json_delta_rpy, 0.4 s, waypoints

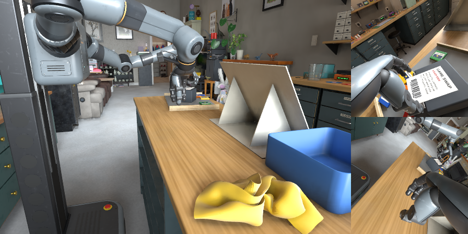R 459 -262 937, 0 0 -100, 7 100 0, 37, tips 17 20 124, 26 73 124, 6 73 125, -15 73 121. L 701 356 918, -11 -22 -97, -89 46 -1, 81, tips 17 2 123, 28 -95 125, 6 -96 124, -17 -95 121. Base. Camera 250 -1027 1096, 25 93 -27, 97 -26 -1

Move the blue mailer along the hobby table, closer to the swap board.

{"right": {"position": {"x": 0.0, "y": 0.2, "z": 0.1}, "thumb": {"thumb_x": -0.1, "thumb_y": 0.1, "thumb_z": 0.0}, "index": {"index_x": 0.0, "index_y": -0.2, "index_z": 0.0}, "middle": {"middle_x": 0.0, "middle_y": 0.9, "middle_z": 0.0}, "ring": {"ring_x": 0.0, "ring_y": 0.1, "ring_z": 0.0}}, "left": {"position": {"x": 2.1, "y": 5.4, "z": -4.5}, "rotation": {"roll": -1.2, "pitch": 0.8, "yaw": 0.1}, "thumb": {"thumb_x": -0.1, "thumb_y": -0.6, "thumb_z": 0.3}, "index": {"index_x": 0.1, "index_y": -0.1, "index_z": 0.0}, "middle": {"middle_x": 0.0, "middle_y": 0.6, "middle_z": -0.7}, "ring": {"ring_x": 0.0, "ring_y": -0.3, "ring_z": 0.0}}}
